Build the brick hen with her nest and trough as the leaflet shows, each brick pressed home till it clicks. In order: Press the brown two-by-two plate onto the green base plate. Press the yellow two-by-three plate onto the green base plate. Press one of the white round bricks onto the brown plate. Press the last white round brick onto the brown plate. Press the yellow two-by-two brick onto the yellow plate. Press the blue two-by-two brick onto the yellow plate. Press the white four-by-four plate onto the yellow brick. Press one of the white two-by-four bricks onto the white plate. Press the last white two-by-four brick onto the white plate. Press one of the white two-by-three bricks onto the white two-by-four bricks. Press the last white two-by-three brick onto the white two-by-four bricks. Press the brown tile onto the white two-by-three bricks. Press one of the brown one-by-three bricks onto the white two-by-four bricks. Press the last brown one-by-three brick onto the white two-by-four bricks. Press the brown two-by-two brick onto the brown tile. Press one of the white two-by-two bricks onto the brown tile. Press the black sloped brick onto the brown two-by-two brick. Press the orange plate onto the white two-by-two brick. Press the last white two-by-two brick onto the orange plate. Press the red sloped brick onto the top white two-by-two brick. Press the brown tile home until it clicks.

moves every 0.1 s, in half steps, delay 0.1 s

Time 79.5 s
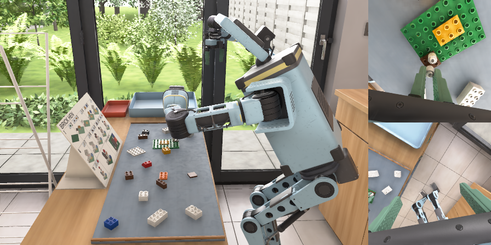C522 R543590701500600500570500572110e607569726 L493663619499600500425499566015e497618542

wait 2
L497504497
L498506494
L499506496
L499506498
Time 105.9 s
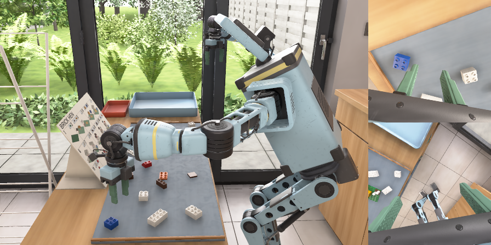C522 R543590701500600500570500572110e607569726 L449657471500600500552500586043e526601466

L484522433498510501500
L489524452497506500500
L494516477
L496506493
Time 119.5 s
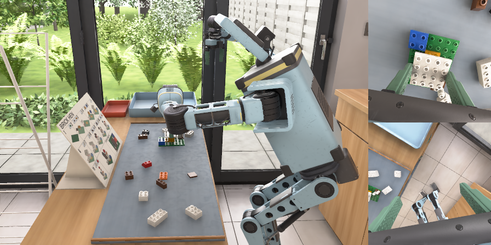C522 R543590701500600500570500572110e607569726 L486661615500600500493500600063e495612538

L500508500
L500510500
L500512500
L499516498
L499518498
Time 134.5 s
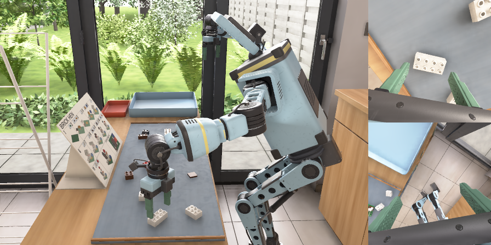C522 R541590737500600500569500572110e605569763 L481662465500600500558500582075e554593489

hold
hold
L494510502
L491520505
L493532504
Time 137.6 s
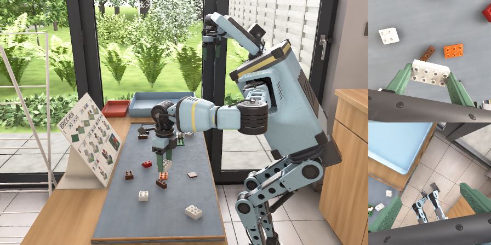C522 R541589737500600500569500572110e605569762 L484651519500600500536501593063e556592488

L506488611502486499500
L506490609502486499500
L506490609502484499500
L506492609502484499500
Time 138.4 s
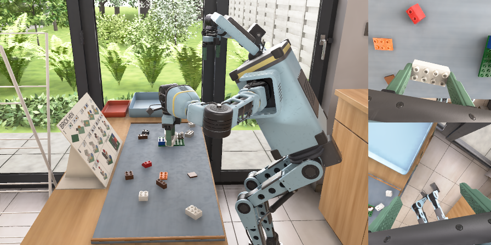C522 R541589737500600500569500572110e605569762 L487647567500600500515500599063e529599500

L508498610502486499500
L506498609502486499500
L506502609500486500500
L508508607500486500500
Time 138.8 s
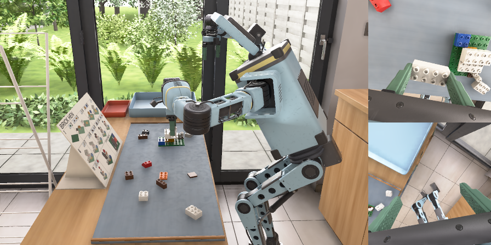C522 R541590737500600500569500572110e605569762 L489646590500600500504500600063e513602515

L509514602500486500500e446510586
L507520590500488500500
L505524569501492502500
L504530546503494500500
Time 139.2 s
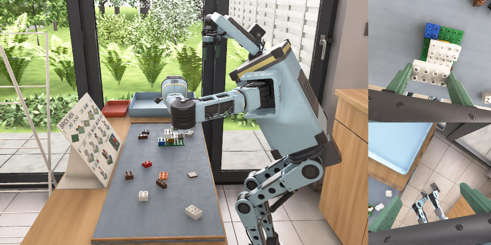C522 R541590737500600500569500572110e605569762 L491649611500600499495501600063e501605534

L502530522
L499528506
L500522500500500500500
L500514500
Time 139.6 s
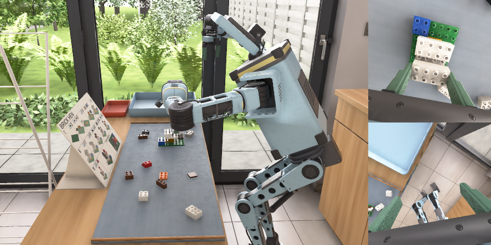C522 R541590737500600500569500572110e605569762 L491656615500600500493500600063e499609539

L500506500
hold
hold
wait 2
L493502498497500500500
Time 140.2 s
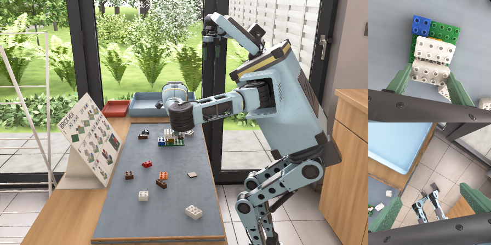C522 R541590737500600500569500572110e605569762 L491657615500600500493500600063e499610539

L486504496496500501500
L489504499
L494504499
L499506498
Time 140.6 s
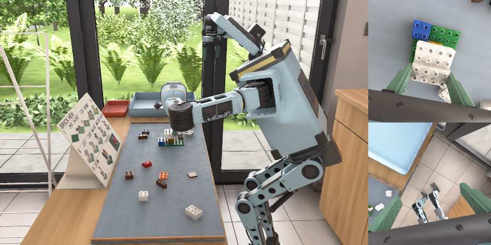C522 R541590737500600500569500572110e605569762 L489657615500600498493502600063e499610539

L500506500
L500506500
L500508500
L500510500
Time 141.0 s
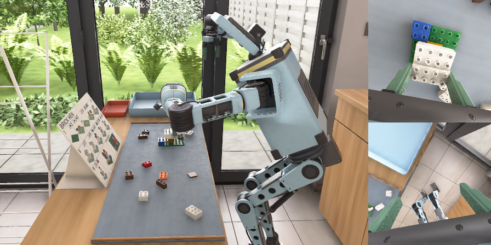C522 R541590737500600500569500572110e605569762 L489659615500600498493502600063e499610539

L500512500
L500514500
L500518500
L500522500
L500526500
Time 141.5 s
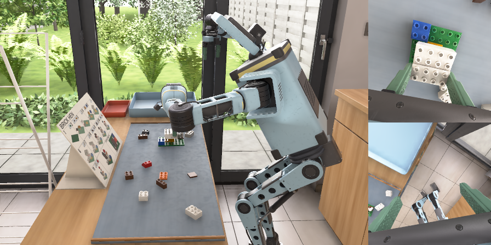C522 R541589737500600500569500572110e605569762 L489659615499600498493501600063e499611539

L500528500
L500528500
hold
hold
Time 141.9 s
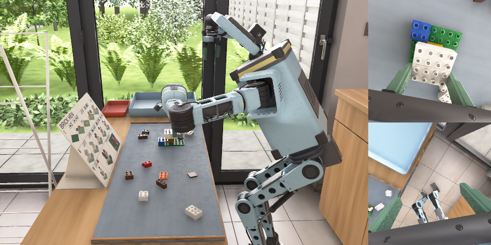C522 R541589737500600500569500572110e605569762 L489660615499600499493501600063e499611539

hold
L500514500
L500504500499500498510
L500502500499500498508
hold
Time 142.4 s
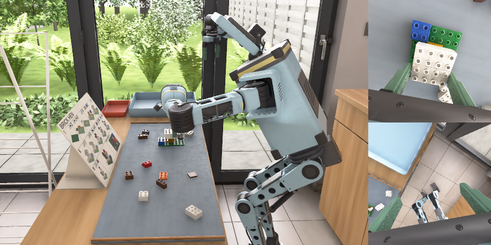C522 R541590737500600500569500572110e605569762 L489660615500600498493502600072e499611539

L501498502
hold
hold
hold
L500474500e497480500
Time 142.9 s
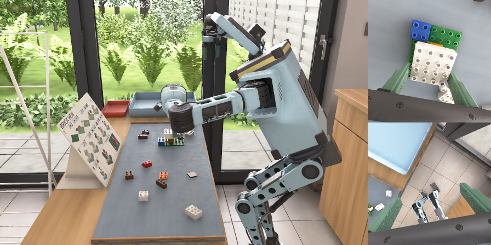C522 R541589737500600500569500572110e605569762 L489660615500600498493502600071e499611540

L500450500501502502500
L505458506500516500500
L510480512499534498472
L514490520502550499500
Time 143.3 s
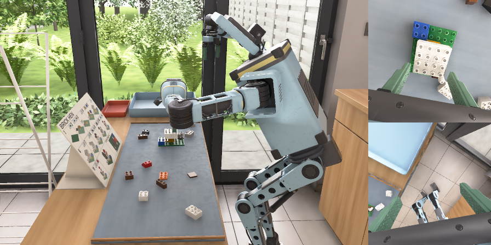C522 R541589737500600500569500572110e605569762 L490653616499600498498502600071e498607540

L518494522502558499500
L519496520500560500500
L519498523500560500500
L519498523500560500500e492492519
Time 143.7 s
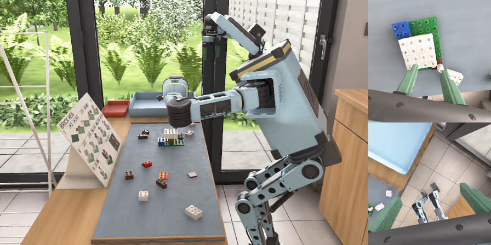C522 R541590737500600500569500572110e605569762 L493651620500600499538501592043e497607544

L518500522500560500500
L518500522500560500500
L519500520502560499500
L521500522502560499500
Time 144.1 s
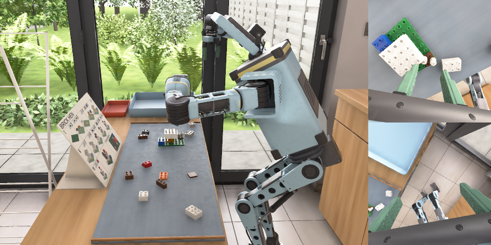C522 R541590737500600500569500572110e605569762 L497651625499600499575502566043e495606549

L519502523500560500500
L519506523500560500500
L518512522500560500500
L519522520502560499500e498506520
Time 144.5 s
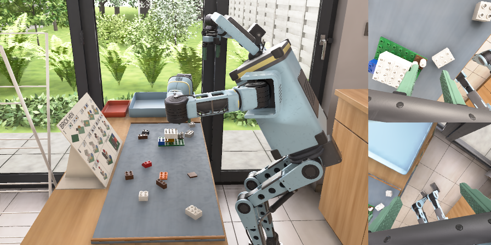C522 R541590737500600500569500572110e605569762 L502651629499600499596501526043e494607554

L519530520502560499500e498508517
L519532520502556499500
L517532520500552500500
L513528515501542502500
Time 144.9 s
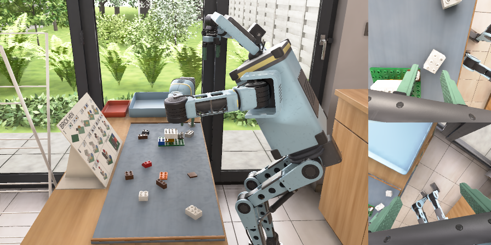C522 R541590737500600500569500572110e605569762 L506657634500600500598500482043e494609558

L509524511502532499500
L505514506502518499500
hold
hold
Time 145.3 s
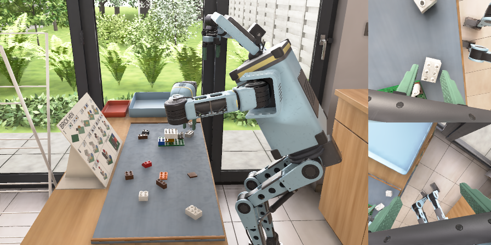C522 R541590737500600500569500572110e605569762 L508662637500600500591500458043e494612560

hold
hold
L502508493
L505516491
L504526492
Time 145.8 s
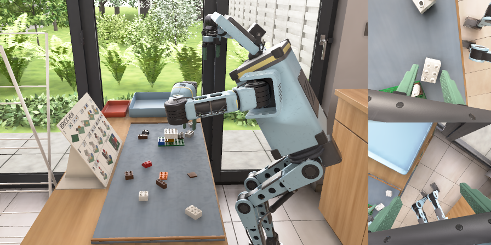C522 R541590737500600500569500572110e605569762 L508663636500600500591500458043e494612560

L500534497
L500526500
L500512500
L500504500
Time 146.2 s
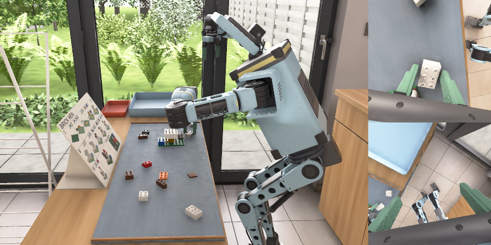C522 R541590737500600500569500572110e605569762 L508669635500600500591500458043e495615559

hold
L500500500498500501479
hold
L500500500500500500500
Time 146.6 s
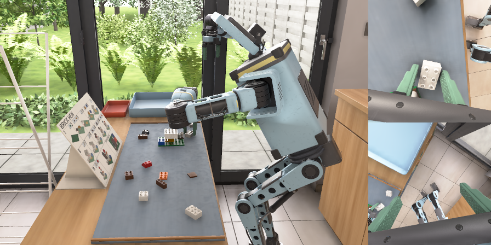C522 R541590737500600500569500572110e605569762 L508669635500600500591500458039e495616559

hold
hold
hold
L500478500
L500456500
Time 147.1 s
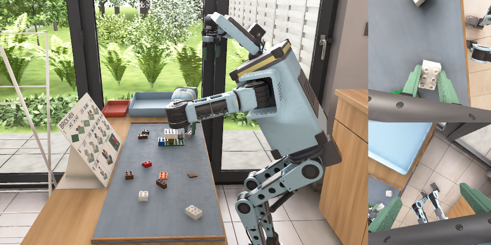C522 R541590737500600500569500572110e605569762 L508669635500600500591500458031e495616559

L495440497500506500500e493462498
L484434490500516500500
L467432475500536500500
L452440464500552500500
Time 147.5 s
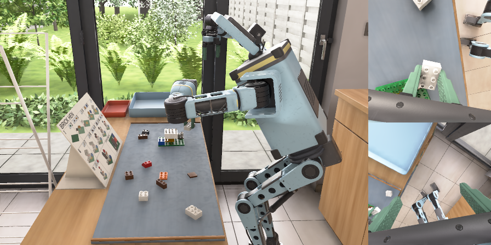C522 R541590737500600500569500572110e605569762 L507657634500600500588500453031e494609558

L444464458500560500500
L444488458500560500500
L444498458500560500500
L444502458501560502500
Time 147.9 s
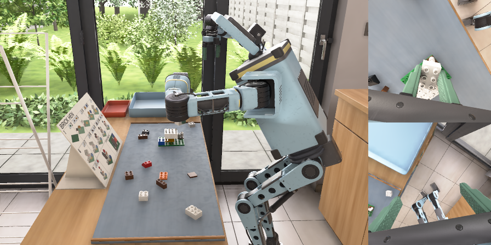C522 R541590737500600500569500572110e605569762 L496649626500600500561500421031e495604549

L449506459501558502500
L454508463501554502500
L462512469498544501500e508496475
L471514477498532501500
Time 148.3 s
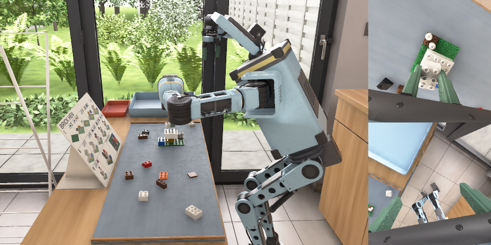C522 R541590737500600500569500572110e605569762 L485650617500600500523500403031e497604541

L484510490
L495504497500506500500
hold
hold
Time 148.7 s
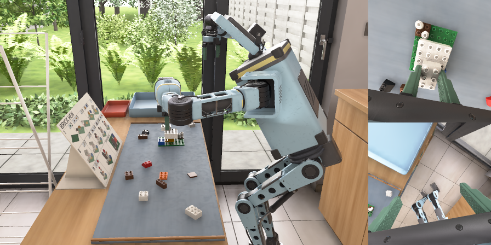C522 R541590737500600500569500572110e605569762 L481652614500600500508500400031e498604539

hold
L500502500
L498506501
L498508501
L500508500498500501500
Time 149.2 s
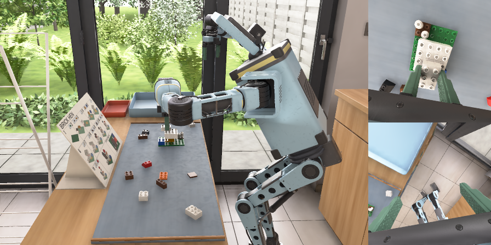C522 R541590737500600500569500572110e605569762 L480652614500600500508500400031e498604539

L500508500
L500508500
L500508500
L500508500
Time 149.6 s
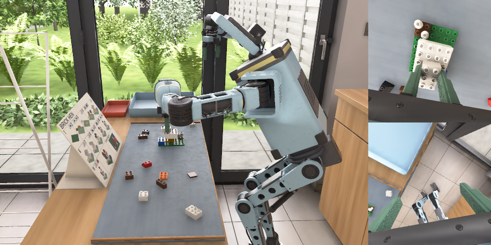C522 R541589737500600500569500572110e605569762 L480654614500600499508499400031e498605540

L500512500
L500514500
L500516500
L500516500
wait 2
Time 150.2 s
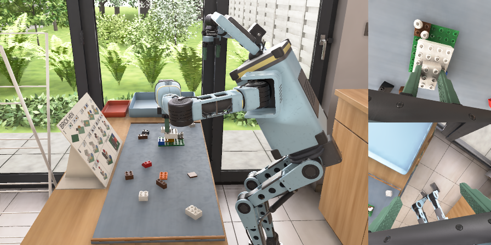C522 R541589737500600500569500572110e605569762 L480655614500600499508499400031e498605540

hold
L500508500
L500502500500500500510
L500500500500500500508
hold
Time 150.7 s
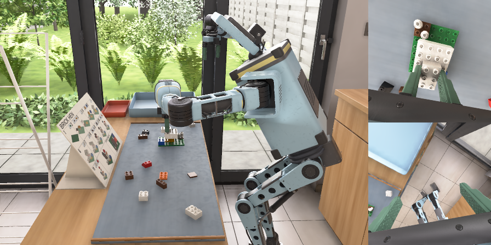C522 R541590737500600500569500572110e605569762 L480655614500600499507499400039e498605540

hold
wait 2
L500476500
L502452496502498499500
L506450472500486500500
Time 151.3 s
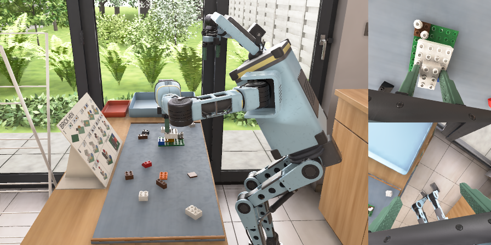C522 R541590737500600500569500572110e605569762 L480653614500600499507499400039e498605540

L511462444499474498504
L517472416499462498500e536482424
L523482398500454500500e552484406
L525492392500450500500e562490405
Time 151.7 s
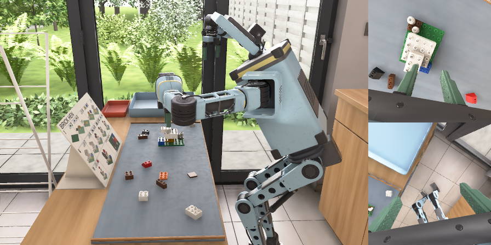C522 R541590737500600500569500572110e605569762 L483644603500600499525499403043e502600530

L524498390500448500500e572492408
L522500388499448498500
L522504388499450498500
L524506387499450498500
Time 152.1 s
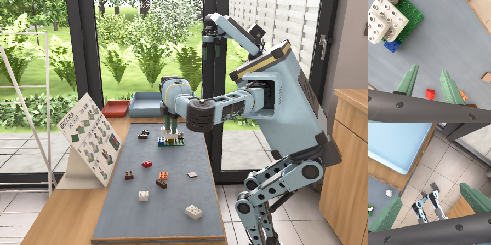C522 R541590737500600500569500572110e605570762 L488643579500600499560500420043e518598509

L524506387500450500500
L524508390500448500500
L524510390500448500500
L522510388499450498500
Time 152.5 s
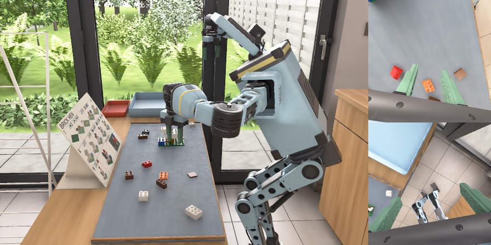C522 R541589737500600500569500572110e605570762 L492645555500600500586500449043e539597494

L524512387497450500500
L525512389498450501500
L525514389500450500500e588494484
L524516390500450500500
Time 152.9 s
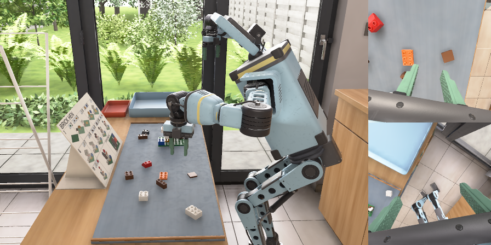C522 R541590737500600500569500572110e605570762 L497647531500600500599500485043e561592487

L522516388498450501500
L524518390497450500500
L524520390497450500500e550496501
L524522390498450501500e543502501
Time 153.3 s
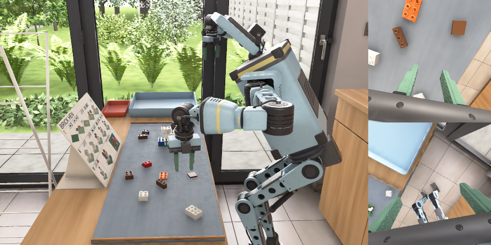C522 R541590737500600500569500572110e605569762 L502651507500600500597500523043e576591486

L523524393500450500500e533500502
L524526400500454500500e523500502
L522528410498460501500e514502501
L517530429498468501500e506502501
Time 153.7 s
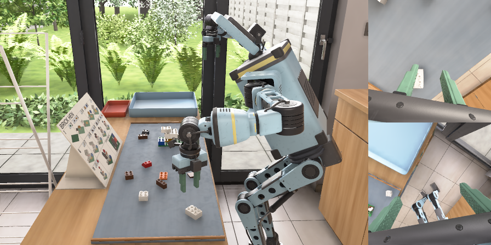C522 R541590737500600500569500572110e605569762 L507656484500600501582499557043e583591486

L509528451498478501500e500502500
L505518475497488500500e497502500
Le500502500
L500500500500500500500
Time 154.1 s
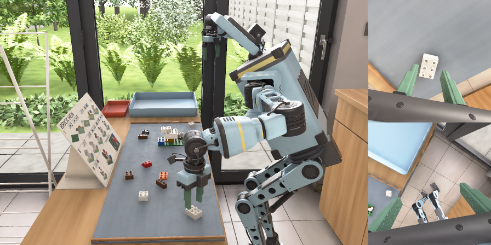C522 R541590737500600500569500572110e605569762 L509662473500600500571500571043e584592486

hold
hold
hold
L495510504
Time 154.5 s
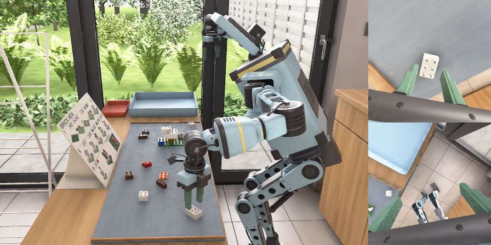C522 R541589737500600500569500572110e605569762 L509662473500600500571500571043e584592486

L493522504
L494532502
L498534501
L500524500
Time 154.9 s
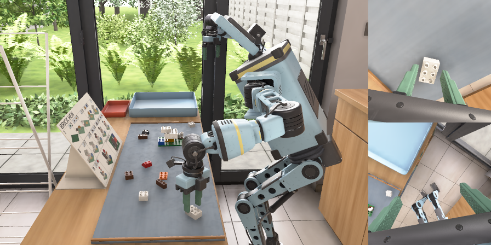C522 R541590737500600500569500572110e605569762 L508666473500600500571500571043e582592486

L502512499
hold
hold
L500500500500500500479
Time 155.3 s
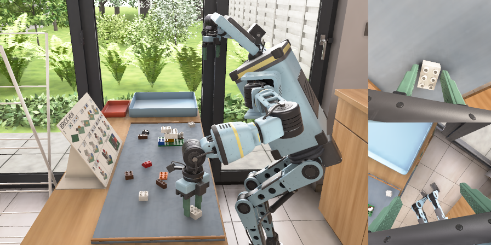C522 R541590737500600500569500572110e605570762 L508670473500600500571500571043e581593486

hold
hold
hold
hold
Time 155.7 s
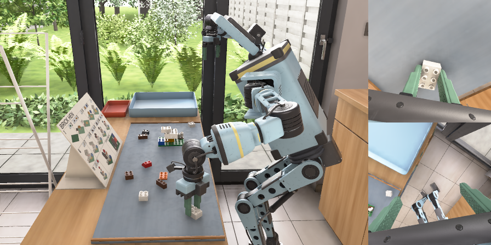C522 R541590737500600500569500572110e605570762 L508670473500600500571500571031e581593486

hold
L500478500
L498458504500498500500
L496452527500494500500e511494501
L493458555500490500500e508496501
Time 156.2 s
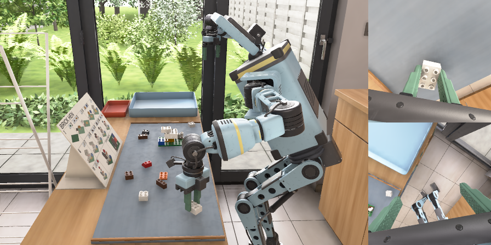C522 R541589737500600500569500572110e605570762 L508664474500600500570500572031e582592486

L486462581500486500500e500496500
L484466601502484499500e492496499
L484470609503482500500e486498499
L485476611503482500500e473498499
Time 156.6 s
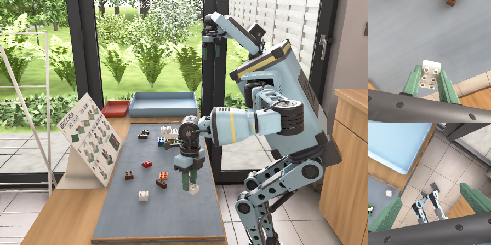C522 R541590737500600500569500572110e605569762 L506656493500600499562501579031e583591486

L485478611502482499500e466504497
L485478611502482499500
L485480611502480499500
L486482612502480499500
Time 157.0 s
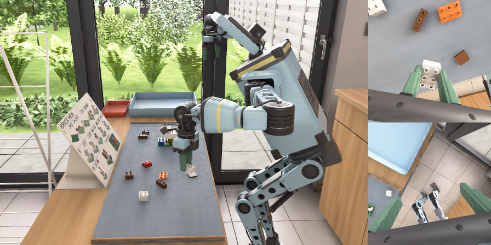C522 R541590737500600500569500572110e605569762 L503650516500600499550501587031e575591486

L485482614503480500500
L485484611503480500500
L485486611502482499500
L485486614502482499500
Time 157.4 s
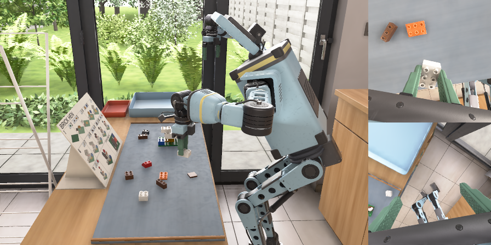C522 R541590737500600500569500572110e605569762 L500647541500600500537500593031e559592487

L485488614502480499500
L486490612502480499500
L486492612500480500500
L486492612500480500500e395516568
